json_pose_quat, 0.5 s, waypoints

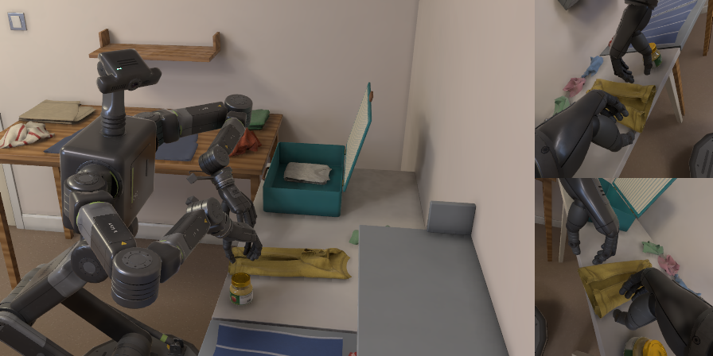R 393 -72 66, 0 10 -100, 71 70 7, 30, tips 15 24 124, 21 69 125, 4 69 125, -13 69 122, -28 72 109. L 353 52 63, 0 -10 -99, -82 57 -6, 30, tips 15 -24 125, 21 -69 125, 4 -69 125, -12 -70 122, -28 -71 109. Base. Camera 666 -1375 951, -13 89 -44, 99 15 0
{"right": {"position": [0.393, -0.072, 0.066], "rotation": [0.019, -0.386, -0.921, -0.046], "gripper": 0.030, "thumb": [0.015, 0.024, 0.124], "index": [0.021, 0.069, 0.125], "middle": [0.004, 0.069, 0.125], "ring": [-0.013, 0.069, 0.122], "little": [-0.028, 0.072, 0.109]}, "left": {"position": [0.353, 0.052, 0.063], "rotation": [0.025, 0.460, -0.886, 0.045], "gripper": 0.030, "thumb": [0.015, -0.024, 0.125], "index": [0.021, -0.069, 0.125], "middle": [0.004, -0.069, 0.125], "ring": [-0.012, -0.070, 0.122], "little": [-0.028, -0.071, 0.109]}, "base": [0.000, 0.000, 0.000]}

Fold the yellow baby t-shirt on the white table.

{"right": {"position": [0.369, -0.066, 0.053], "rotation": [0.031, -0.427, -0.902, -0.063], "middle": [0.004, 0.070, 0.125]}, "left": {"position": [0.357, 0.041, 0.052], "rotation": [0.035, 0.490, -0.869, 0.060]}}
